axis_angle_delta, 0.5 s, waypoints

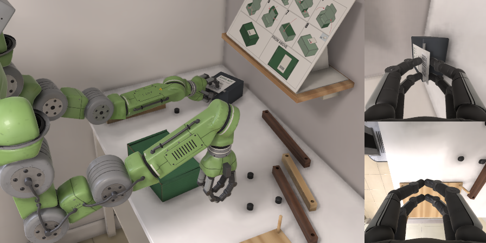R 543 -237 181, 0 0 -100, 100 0 0, 0, tips 18 -8 146, 18 5 146, -18 5 146, -18 -8 146. L 860 379 79, 83 37 -42, -39 -17 -91, 11, tips 19 13 147, 18 -14 146, -18 -13 147, -18 13 147. Base. Camera 53 -1062 1125, 34 73 -59, 91 -42 0

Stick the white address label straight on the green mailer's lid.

right position: 0.0 0.0 0.0; rotation: 0.14 0.99 0.07 0.1; thumb: 0.0 0.3 -0.1; index: 0.0 -0.4 -0.2; middle: 0.0 -0.4 -0.2; ring: 0.0 0.4 -0.1
left position: 0.0 0.0 0.0; rotation: -0.25 0.96 -0.09 0.1; gripper: 0.0; thumb: 0.0 -0.9 0.0; index: 0.0 0.9 0.0; middle: 0.0 0.9 0.0; ring: 0.0 -0.9 0.0
base: 0.0 0.0 0.0
